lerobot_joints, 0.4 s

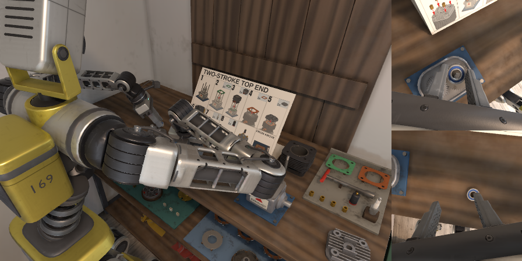R joints 60 45 -72 131 -127 91 64, 381 -122 107, 34 9 -94, 26 -96 0, 56. L joints 71 47 -81 117 -115 63 22, 450 91 114, 34 -37 -86, -75 -66 -1, 30. Torso joints 407. Base. Camera -189 -545 679, 67 48 -57, 57 -82 -1
{"right_j1.pos": 60.4, "right_j2.pos": 45.1, "right_j3.pos": -72.1, "right_j4.pos": 131.1, "right_j5.pos": -126.8, "right_j6.pos": 91.5, "right_j7.pos": 63.9, "right_grip.pos": 51, "left_j1.pos": 70.6, "left_j2.pos": 47.5, "left_j3.pos": -80.6, "left_j4.pos": 116.8, "left_j5.pos": -115.1, "left_j6.pos": 63.1, "left_j7.pos": 22.2, "left_grip.pos": 27, "t1.pos": 407.5, "forward.pos": 0.0, "left.pos": 0.0, "turn_left.pos": 0.0}

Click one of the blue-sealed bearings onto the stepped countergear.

{"right_j1.pos": 52.0, "right_j2.pos": 50.6, "right_j3.pos": -75.6, "right_j4.pos": 127.8, "right_j5.pos": -136.8, "right_j6.pos": 82.8, "right_j7.pos": 65.0, "right_grip.pos": 51, "left_j1.pos": 70.2, "left_j2.pos": 47.6, "left_j3.pos": -80.8, "left_j4.pos": 117.8, "left_j5.pos": -115.7, "left_j6.pos": 63.3, "left_j7.pos": 23.1, "left_grip.pos": 0, "t1.pos": 407.6, "forward.pos": 0.0, "left.pos": 0.0, "turn_left.pos": 0.0}
